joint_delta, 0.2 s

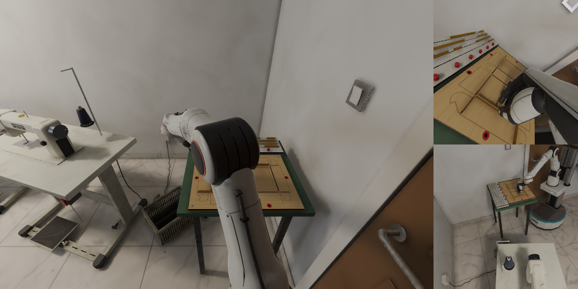R joints -4 26 91 -64 99 95, 607 -96 874, 1 -1 -100, -36 -93 0, 6, tips 21 53 176, 34 80 178, 9 80 177, -14 58 85, -31 57 77. Torso joints 390. Base. Head -23 36. Camera 22 122 1473, 75 -32 -59, -39 -92 0

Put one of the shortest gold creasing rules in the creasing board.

R500500488493487469501t500499500i500501500m500500500r500500506l500499503
